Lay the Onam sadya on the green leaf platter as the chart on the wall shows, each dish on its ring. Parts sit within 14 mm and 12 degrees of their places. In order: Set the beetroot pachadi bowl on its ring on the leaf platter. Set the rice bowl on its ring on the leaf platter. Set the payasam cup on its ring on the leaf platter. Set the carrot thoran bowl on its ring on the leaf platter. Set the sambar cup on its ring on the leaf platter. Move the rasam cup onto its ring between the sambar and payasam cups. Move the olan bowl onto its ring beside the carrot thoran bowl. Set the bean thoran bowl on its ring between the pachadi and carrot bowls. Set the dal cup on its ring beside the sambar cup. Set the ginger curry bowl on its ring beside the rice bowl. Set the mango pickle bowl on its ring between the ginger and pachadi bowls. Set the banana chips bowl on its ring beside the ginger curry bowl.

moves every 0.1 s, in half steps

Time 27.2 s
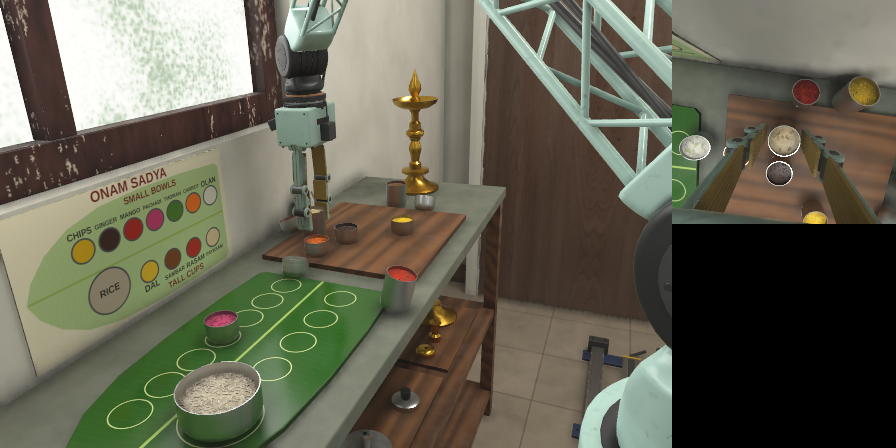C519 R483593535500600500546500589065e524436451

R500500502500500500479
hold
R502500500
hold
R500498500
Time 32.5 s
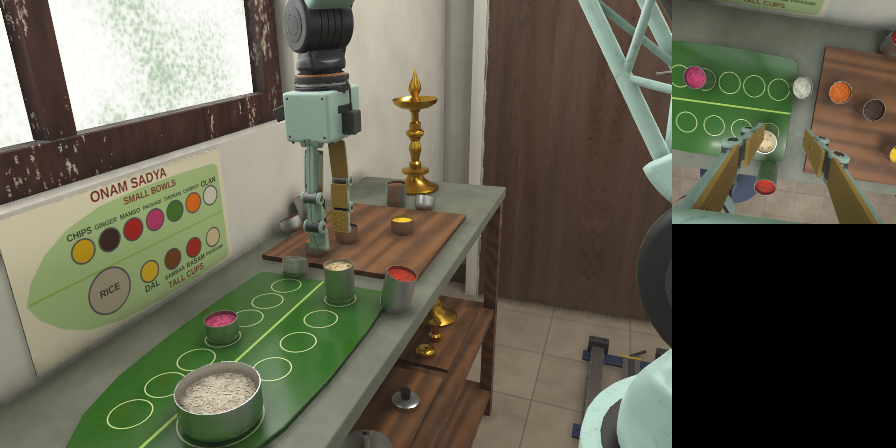C519 R494579477500600500545500589074e533404413

R472512616
R474514614
R475516608
R478520594
R484524575
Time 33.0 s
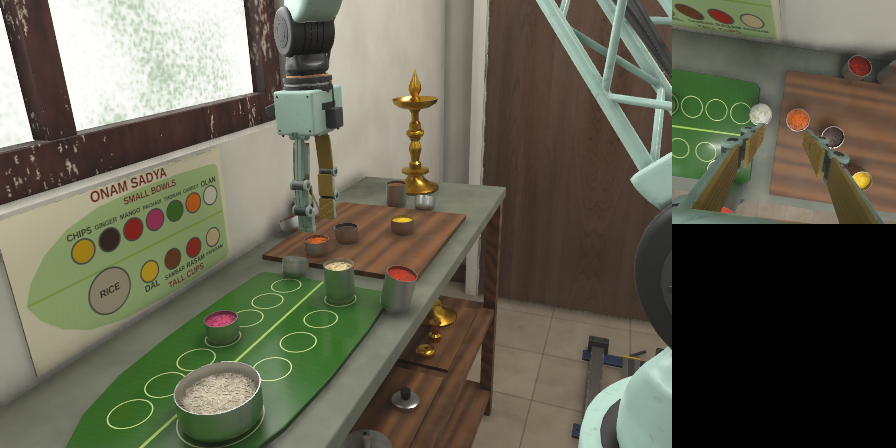C519 R487582504501600498545502589074e528417431

R490524547
R494522524
hold
hold
R500500500
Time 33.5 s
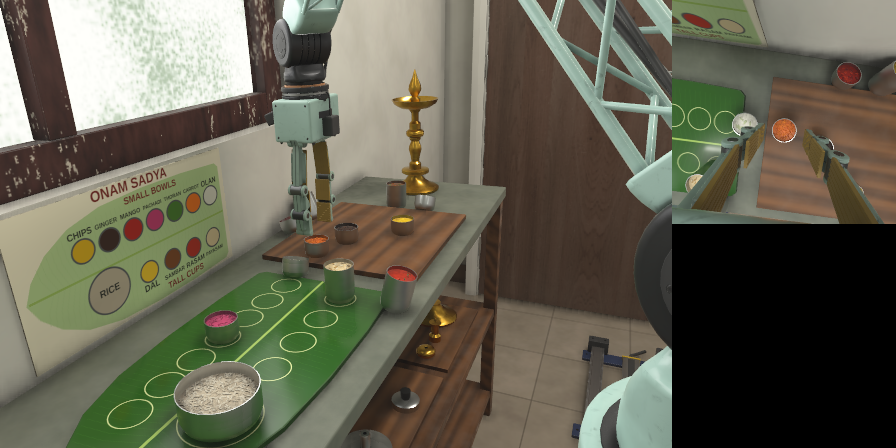C519 R485586511500600499545501589074e526421436

hold
hold
hold
R500500498
hold
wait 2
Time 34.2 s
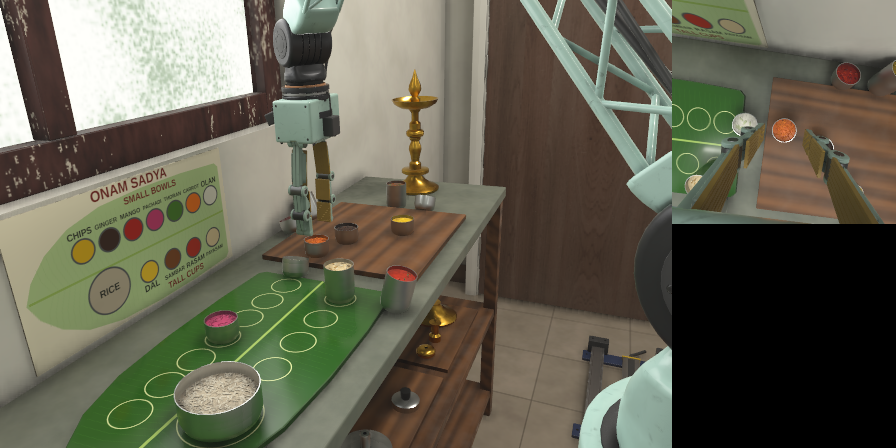C519 R485586511500600500545500589074e527420435

R500508500
R500518500
R500534500
R500544500
R500544500
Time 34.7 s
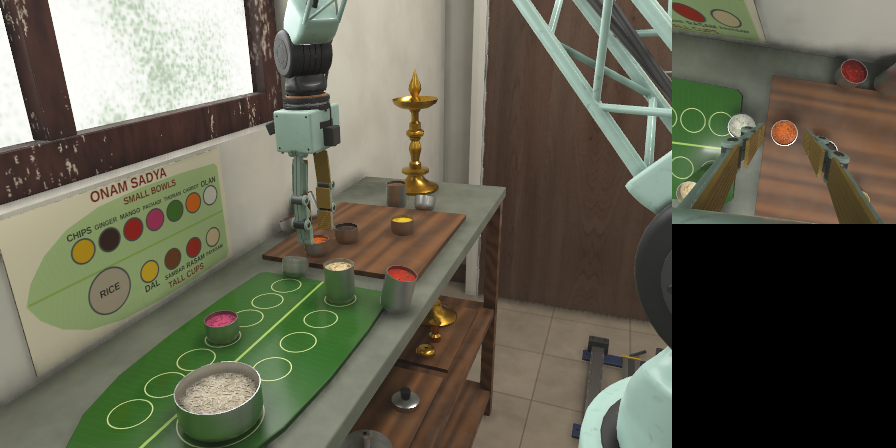C519 R485592511500600500545500589074e525424438

R500534500500502500490
R500520500
R500514500
R500506500
hold
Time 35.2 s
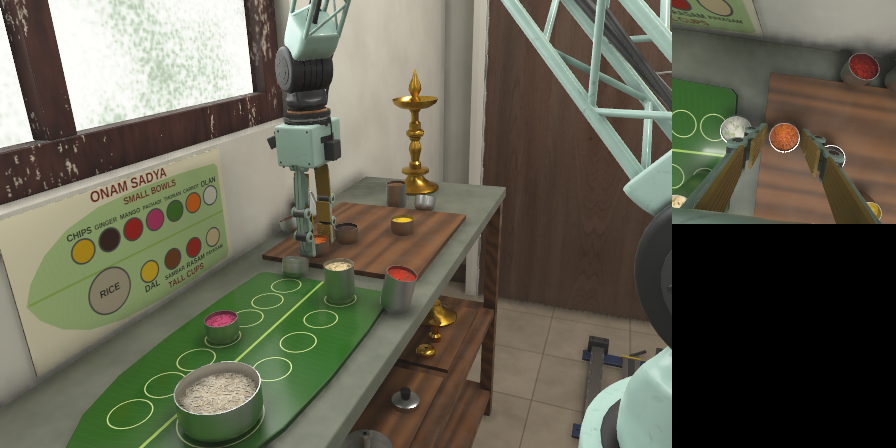C519 R485598511500600500546500589064e524426441

hold
R500500500500500500479
R500500500
hold
hold
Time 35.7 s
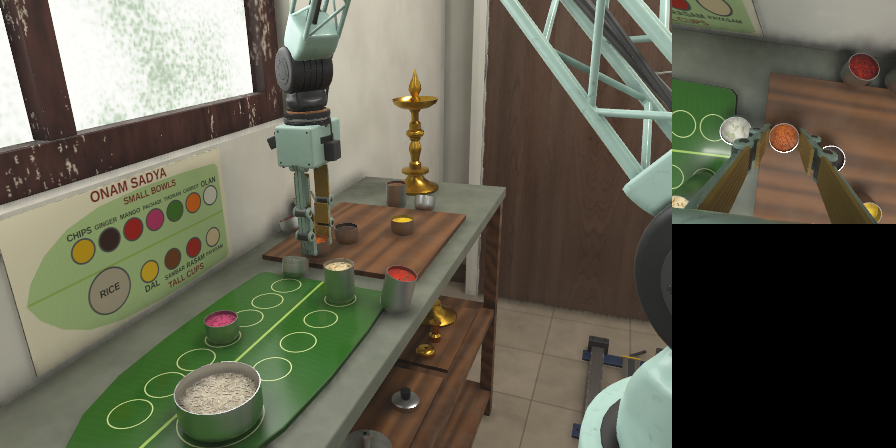C519 R485598511500600500546500589050e524426441

R500494500
R500486500
R500472500500500500490
R500458500
R500452500
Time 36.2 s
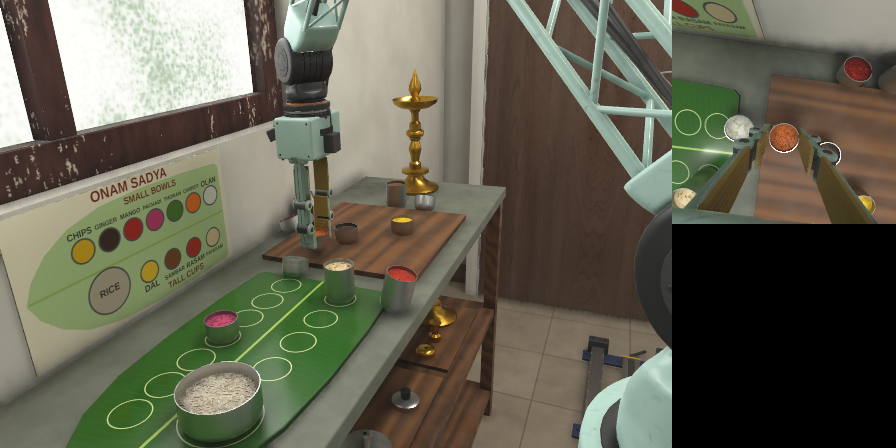C519 R485593511500600500546500589050e525424438

R500458500
R500476500
R500490500
hold
hold
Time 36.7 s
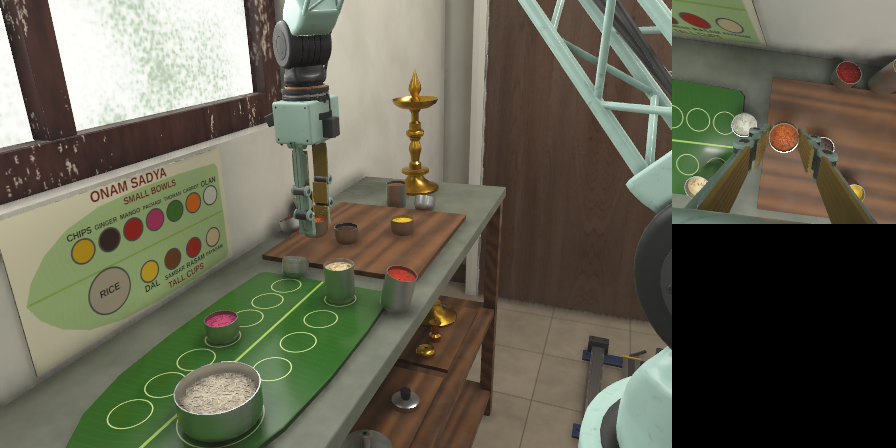C519 R485587511500600500546500589050e526421436

R497490494
R493478485
R481472458
R470480431500498500500
R462492408
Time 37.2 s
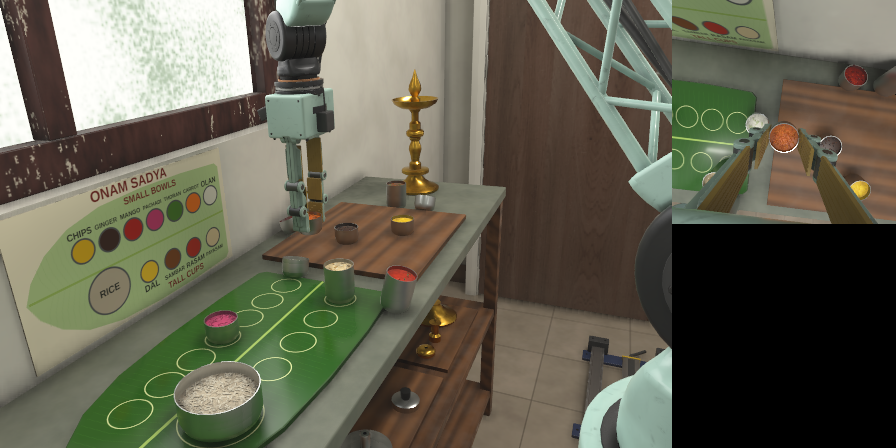C519 R482583503500600500545500589050e525416429

R456502400
R455508396
R455514396
R457518398
R460526406
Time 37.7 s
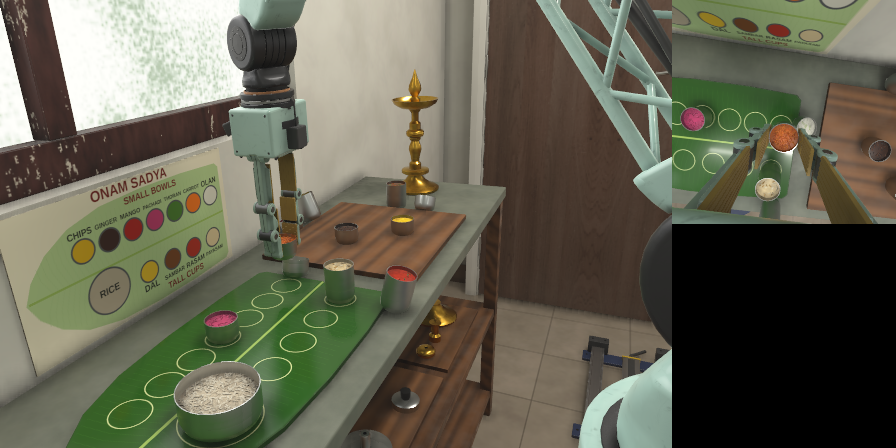C519 R471585477500600502545498589050e518411415

R465536421
R473544439496498502500
R485548465
R495544486
R498534498
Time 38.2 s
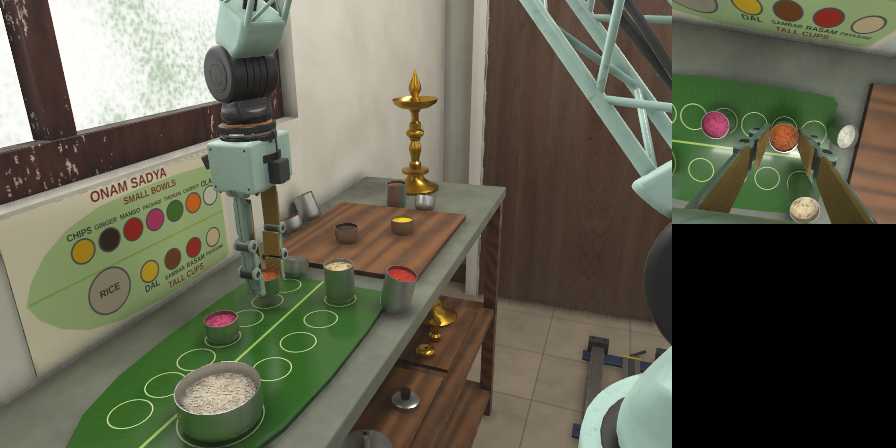C519 R465596463500600500544500590050e510414414

R498520502
R500510502
R502506500500500500515
hold
R500502500
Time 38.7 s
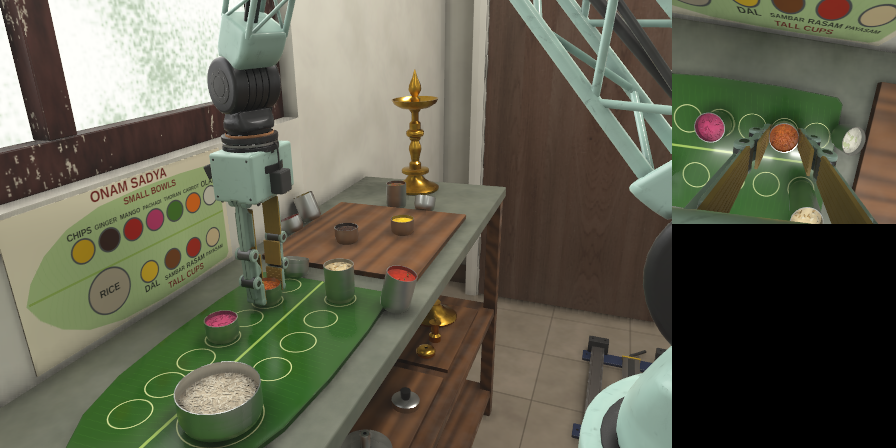C519 R465599463500600499544500590050e509416416

hold
hold
hold
hold
hold
R500484500
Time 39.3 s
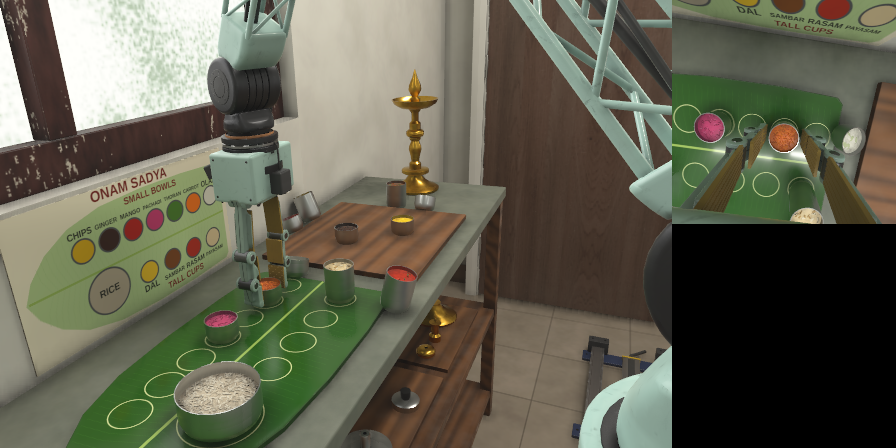C519 R465599463500600500544500590065e509416416

R500466502
R503444506
R510436519
R526436546
R542446574500502500509
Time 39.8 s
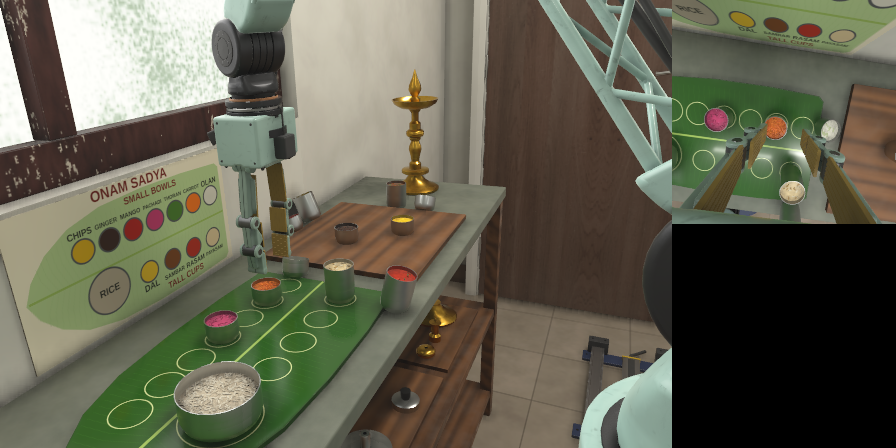C519 R468585470500600500544500590065e516409412

R552464595
R558476601
R557488605
R559492605
R559496605
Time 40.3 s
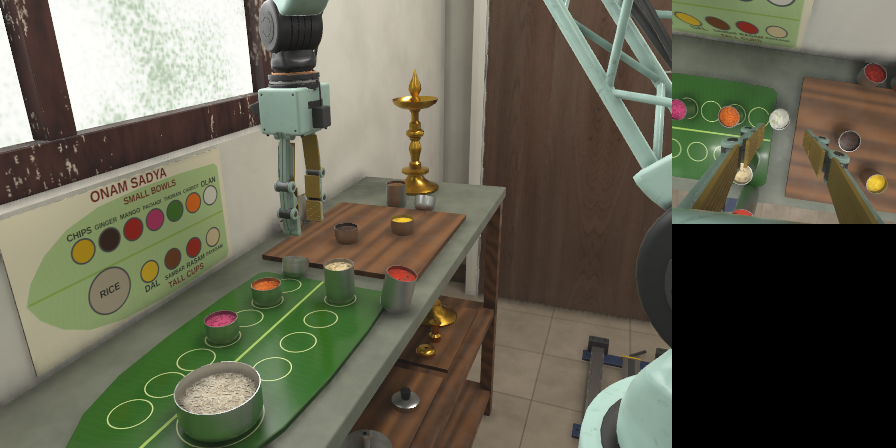C519 R483579496499600499545502589074e527412423

R559500605
R559502605
R561500608
R561502608
R559500607
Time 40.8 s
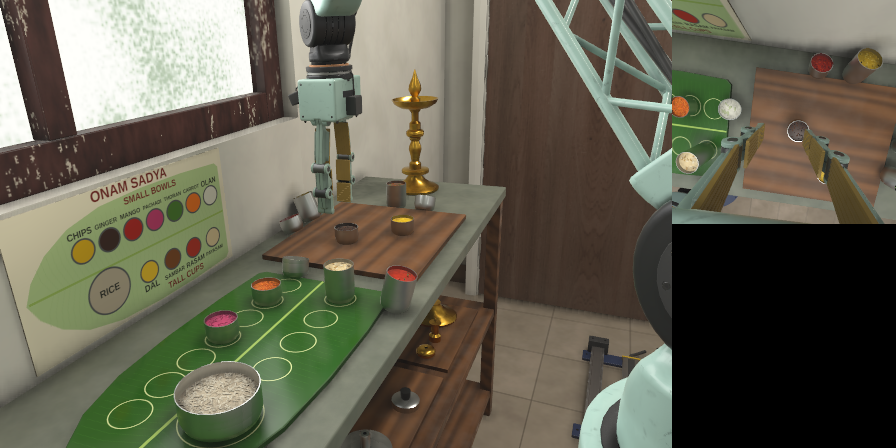C519 R498579523499600498545502589074e535419438

R559500607
R559500605
R561500608
R559502607
R559502607
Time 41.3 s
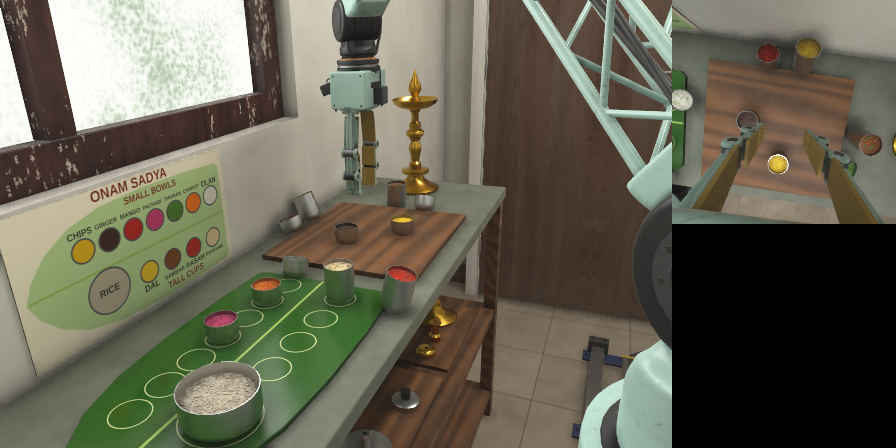C519 R513578550499600498545502589074e542431453

R559502605
R561502608
R559502607
R557502607
R556502601
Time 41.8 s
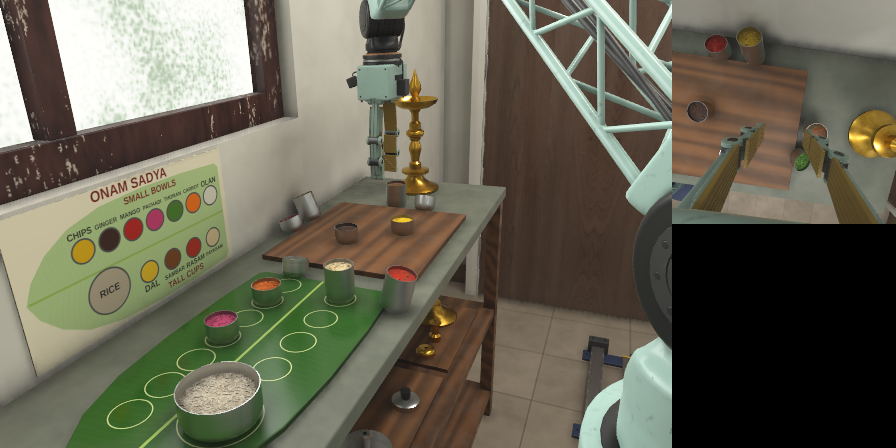C519 R528577576499600498545502589074e550447469

R549508586
R538516570
R522522546504502498500
R512522525
R505514510
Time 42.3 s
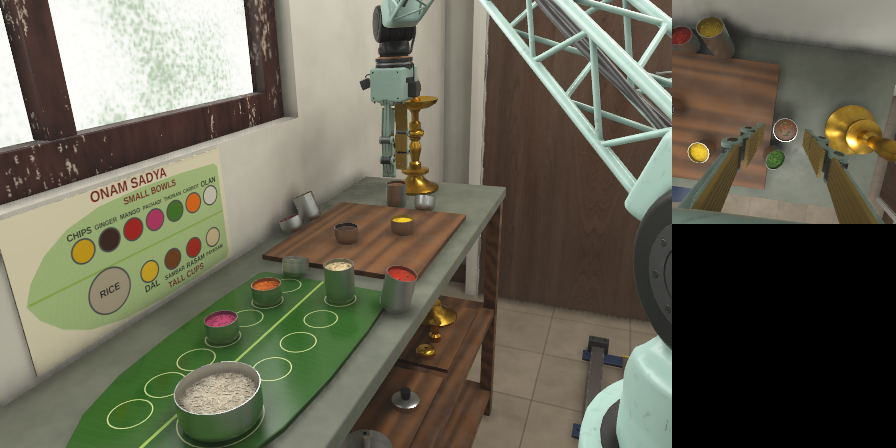C519 R535581589500600499545501589074e555461479

hold
hold
hold
R498512500
R498524500
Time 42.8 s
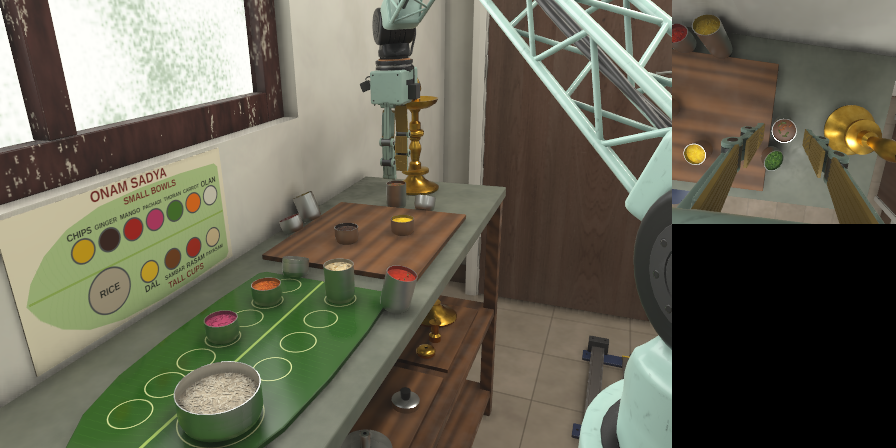C519 R535583590500600500545500589074e554461479

R500542500
R500552500
R500554500
R500544500502500500490
R500528500
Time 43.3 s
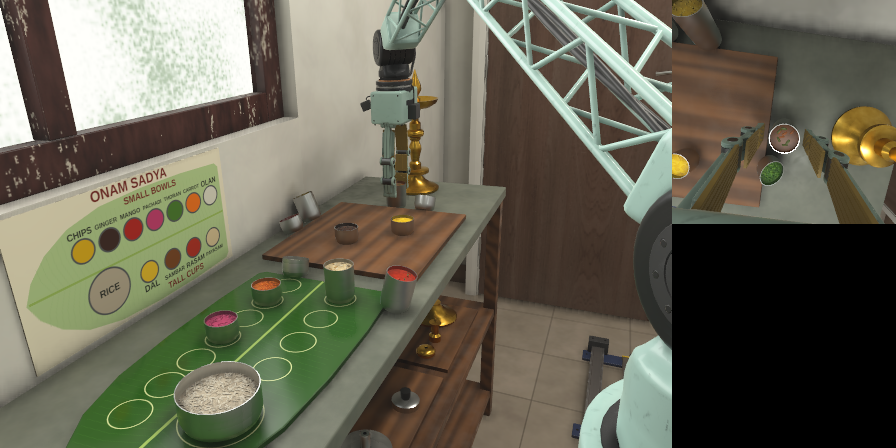C519 R535595590500600500545500589074e554466481

R500518500
hold
R500502500
hold
R500500500500500500479
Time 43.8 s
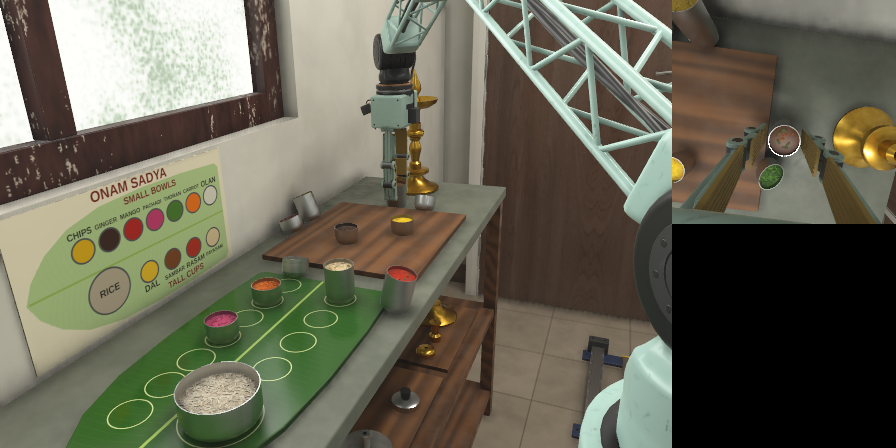C519 R535596590500600500545500589061e554466482

hold
hold
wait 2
R500492500
R500482500500500500490
R500464500
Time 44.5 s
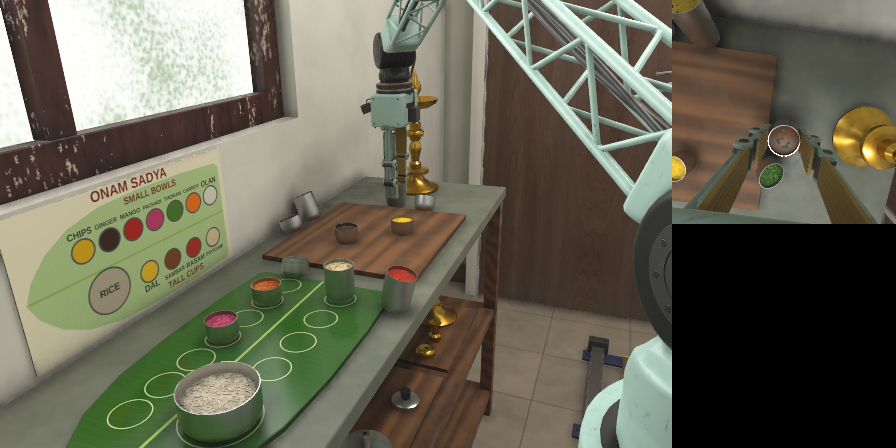C519 R535595589500600500545500589051e554466481

R500452500
R500454500
R500466500
R500484500
R500494500
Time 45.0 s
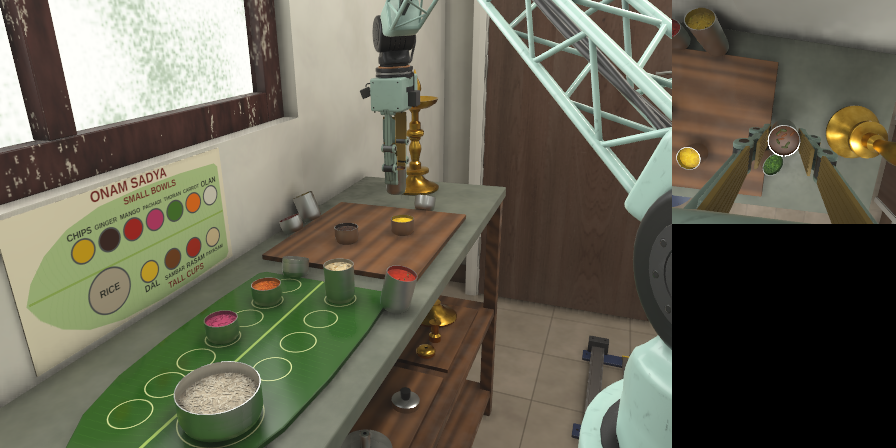C519 R535586589500600500545500589051e554462479

hold
hold
R498484496
R495468488500502500500
R487450463500508500500
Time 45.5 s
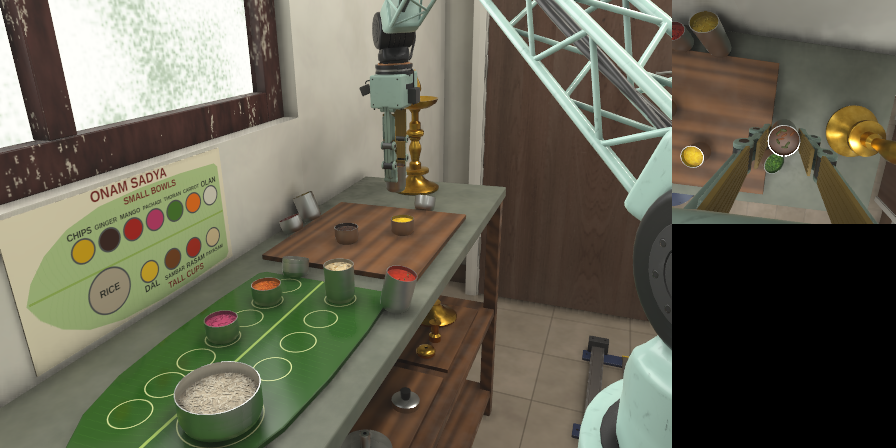C519 R535583589500600500546500589051e554460478

R479446438500512500500
R469448411498512500500
R463460396498514500500
R461476388496516500500
R462482386496518500500
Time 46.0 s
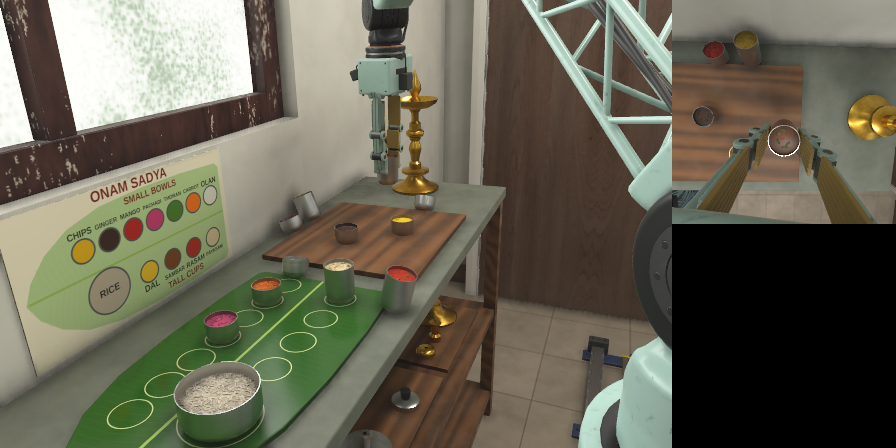C519 R527573567500600502557498582051e551437461

R462488386494518499500
R462490386494520499500
R462492386494520499500
R462492386494522501500
R459494388494522501500
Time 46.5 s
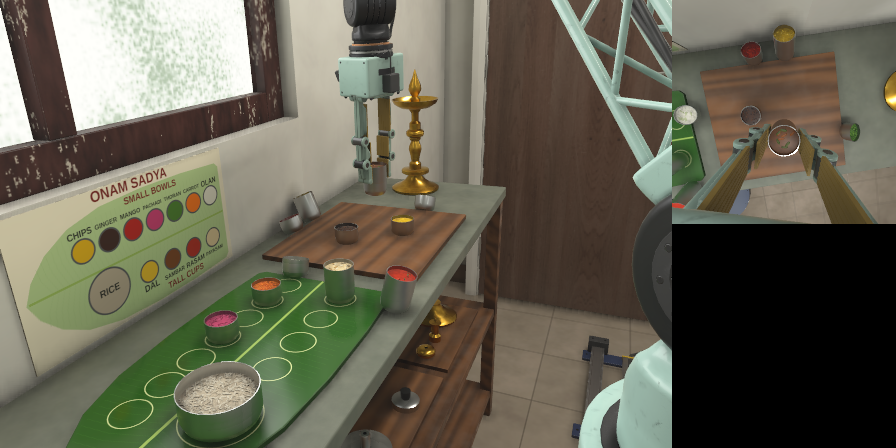C519 R518570538500600502570498571051e547419442

R459494388496522500500
R460494386496522500500
R462492386494522499500
R462492386494522501500
R461492388494522501500
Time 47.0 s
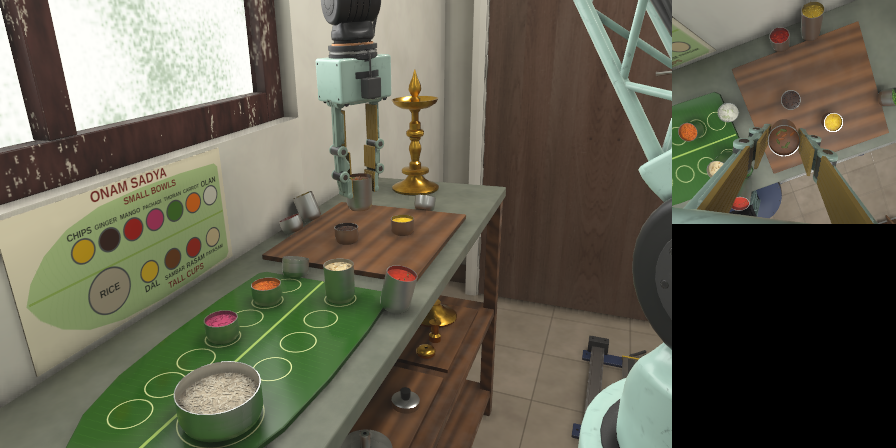C519 R508569509500600502583499556051e542407424

R462494386496522502500
R461494388496522500500
R460496386496522500500
R460498386494522501500
R460502386494522501500
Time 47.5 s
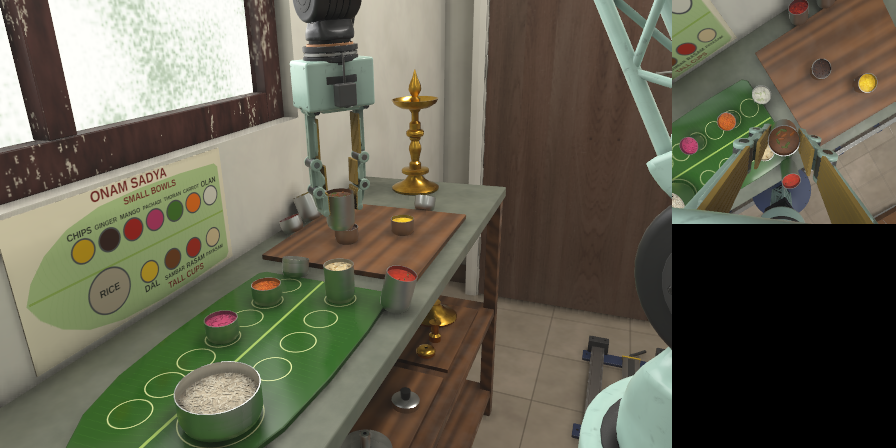C519 R498568479501600502593499538051e539399407

R461506388496522502500
R459510388496520502500
R459514388496518502500
R459520388496518502500
R463528392496518502500
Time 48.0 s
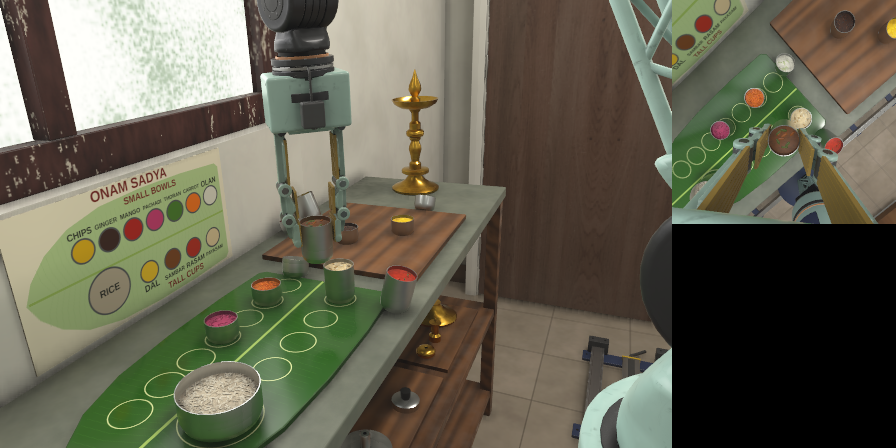C519 R488571451501600502598499521051e534394392

R464540399494516501500
R467554411494514501500
R474564432494512501500
R482568454496510502500
R490564477
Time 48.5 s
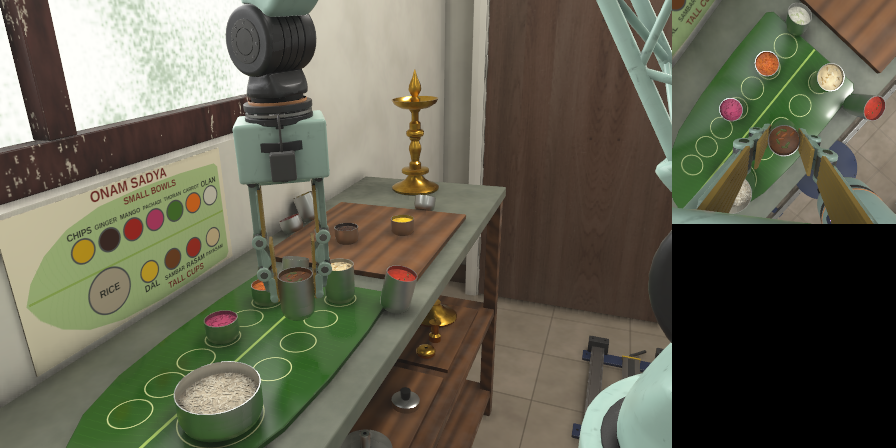C519 R481585430501600501600499508051e523397390

R495554492498504502500
R500536498
R500522500
R500510502
R500504502500500500514
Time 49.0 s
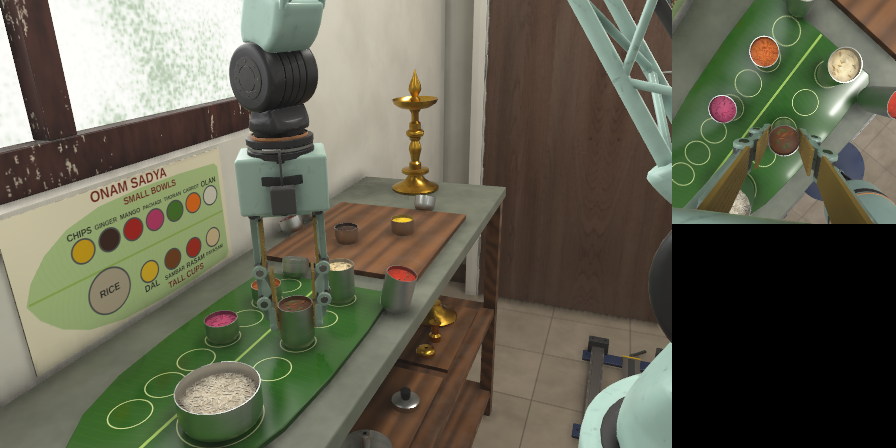C519 R481594429500600500600500507051e517402396

R500502500
hold
hold
hold
hold
R500486500
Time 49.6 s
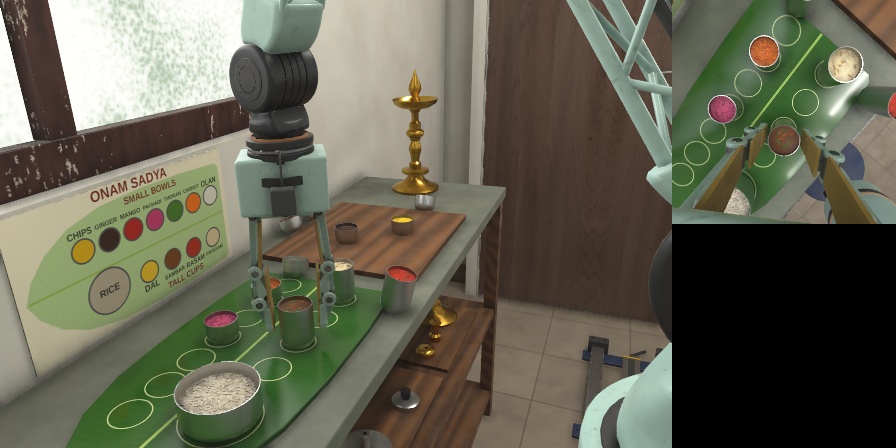C519 R481594429500600500600500507065e516402396

R500466502
R506438504500500504500
R515420509497500506509
R535418517495500508500
R550430528495500508500
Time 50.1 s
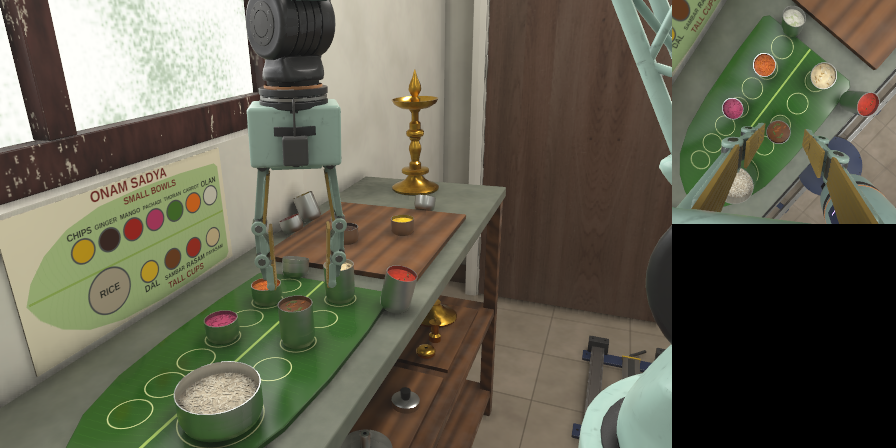C519 R485577432495600499600505507074e530394388

R569452540495500508500
R580468545495500510500
R588486550495500510500
R588498550495500508500
R588506550497500506500
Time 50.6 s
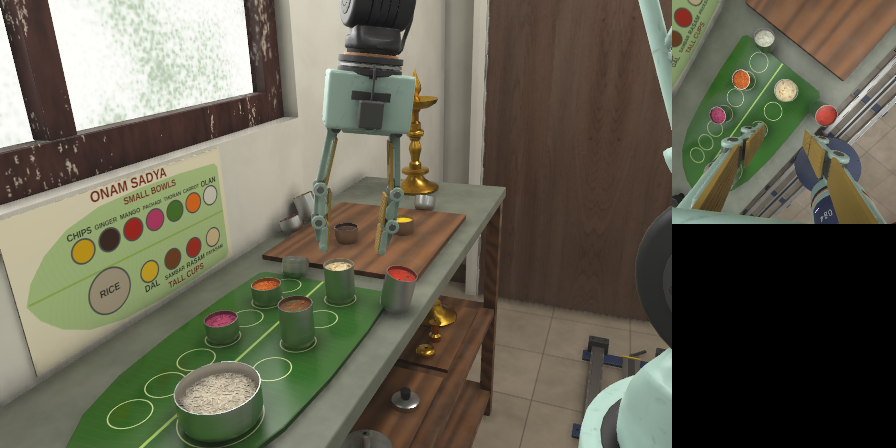C519 R506571443485599494599515506074e549389390

R590508550497500506500
R590508550497500506500
R578514547498500504500
R563520537
R540522522500500498500
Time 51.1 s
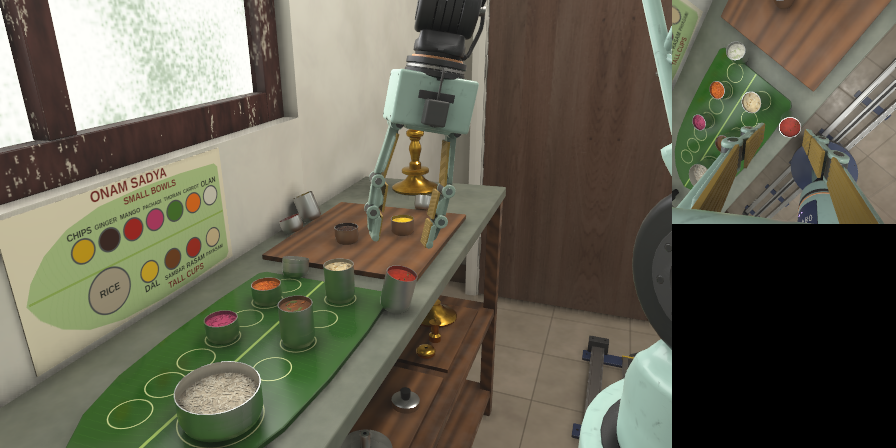C519 R525574455478597491597522506074e560391400

R519522510
R506514503
R502506500
hold
hold
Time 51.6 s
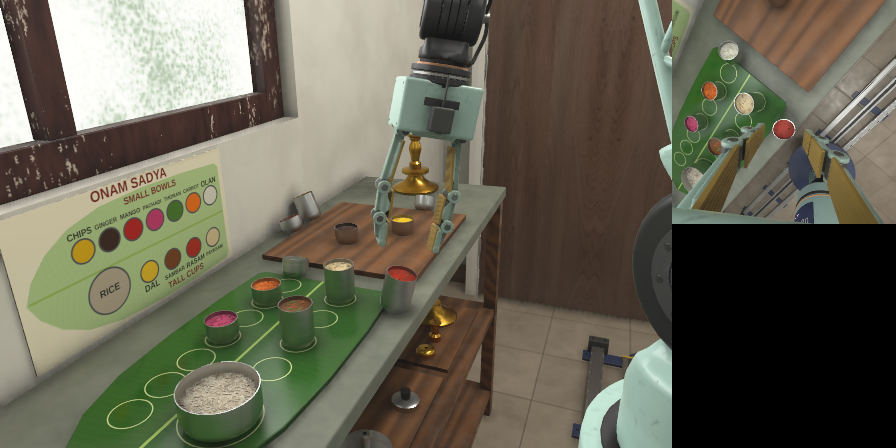C519 R527576455480598492598521506074e561393403

R496516500500500500500
R494532499
R488556497
R487568493
R484570495
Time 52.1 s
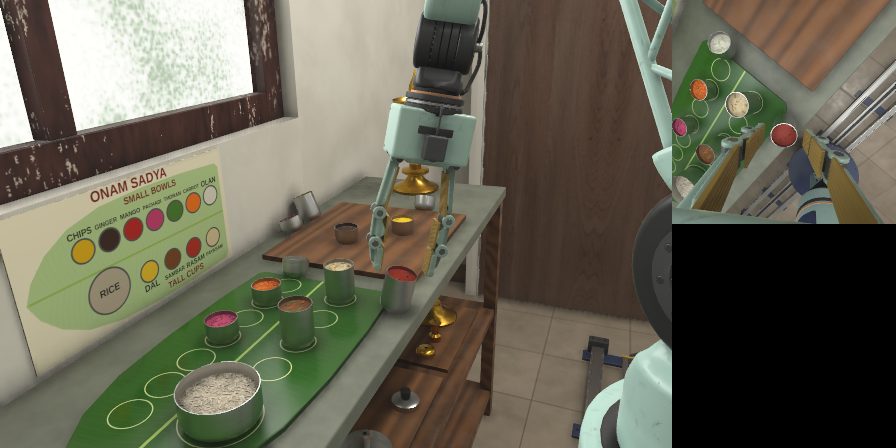C519 R524588454480598491598521506074e557398412

R488556495502500500490
R492536497
R496522498
hold
R500502500
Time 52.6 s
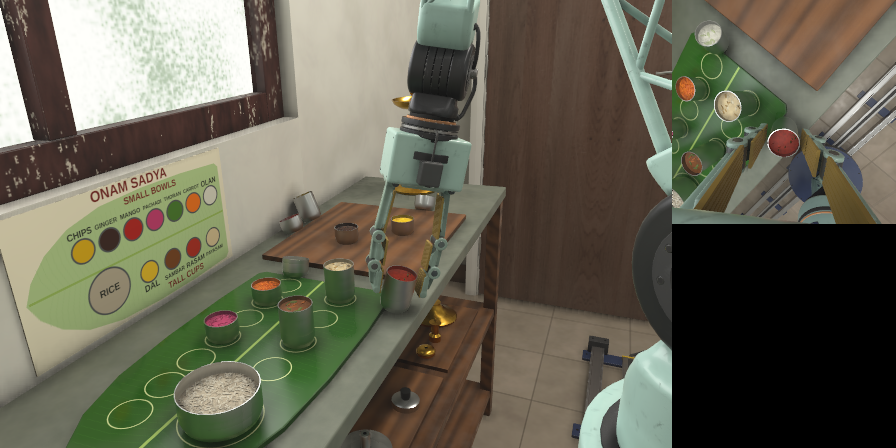C519 R522595454480598492598521506064e553403420

R500500500
R500502500500500500479
hold
R500500500
hold
R500498500
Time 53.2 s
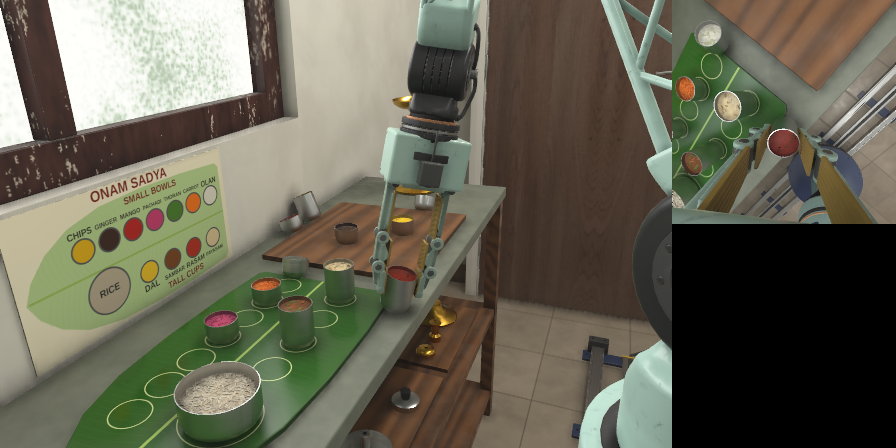C519 R522596454480598492598521506051e553403421

R500490500
R500478500500500500490
R500456500
R500436500
R500418500
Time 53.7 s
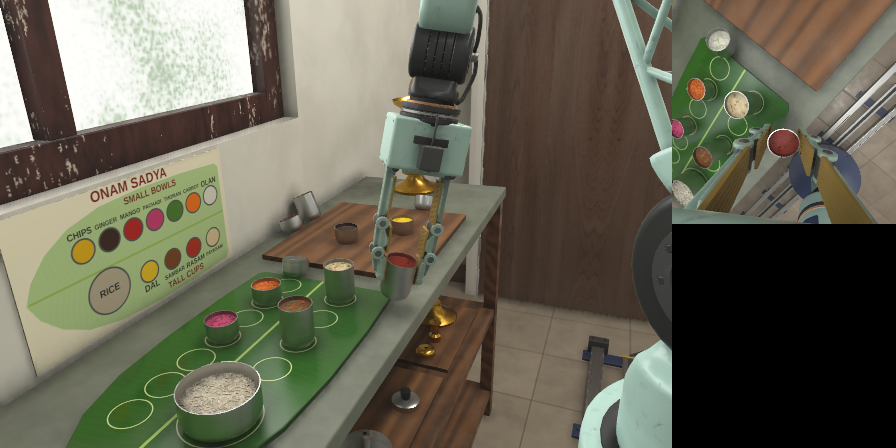C519 R523587454480598492598521506050e555398413

R500416500
R500434500
R500458500
R498480502
hold
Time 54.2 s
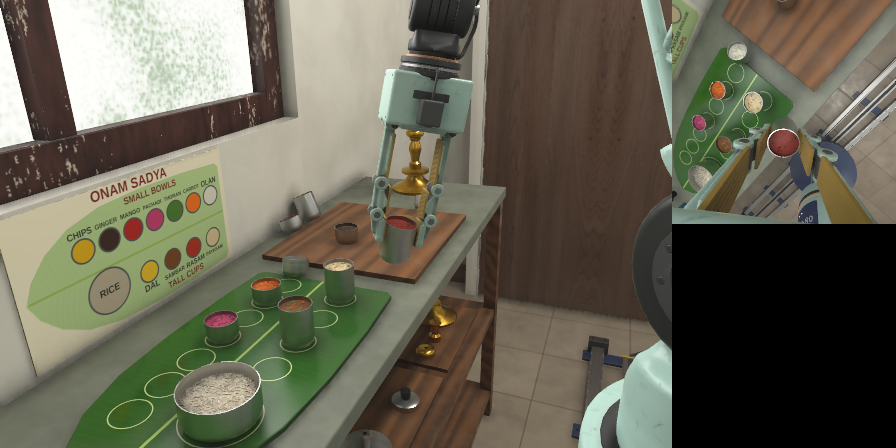C519 R523573454480598492598521506050e559391399

hold
hold
R496490498
R488482497498500498500
R467480491499500494500
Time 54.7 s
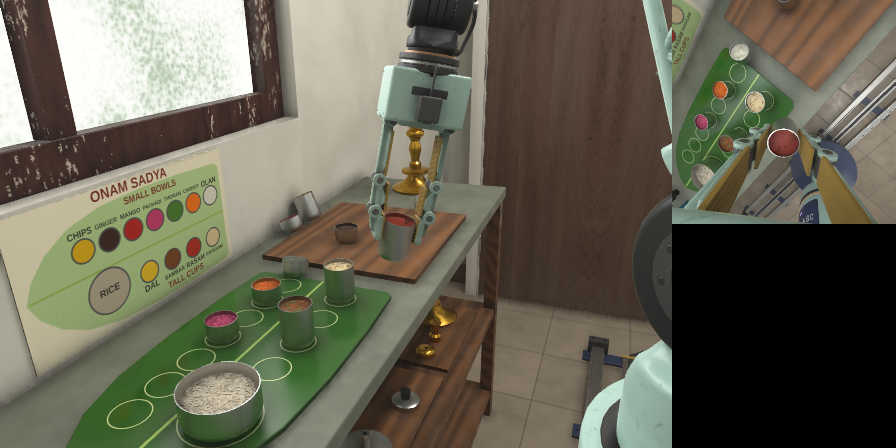C519 R521571453480598492598521506050e559391398

R441488489497500492500
R417500483495498490500
R405514480493498487500
R406528478493500489500
R415536481493500489500
